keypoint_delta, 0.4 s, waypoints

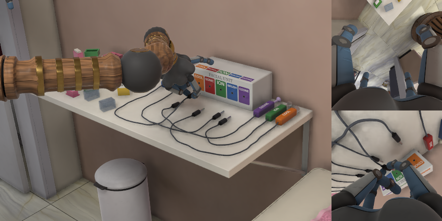R 25 825 1763, 34 86 37, 62 -50 60, 84, tips 0 35 122, 13 0 178, 0 139 161, -15 0 177. L -709 539 2121, 0 100 0, 72 0 -69, 195, tips 0 110 179, 110 0 179, 0 -110 179, -110 0 179. Base. Camera 1783, -3 45 89, 100 7 0

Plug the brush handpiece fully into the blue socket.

R586505485501503494502498504t500500500i486500491m500501499r514500491 L501500500500501500500500500 B500500500
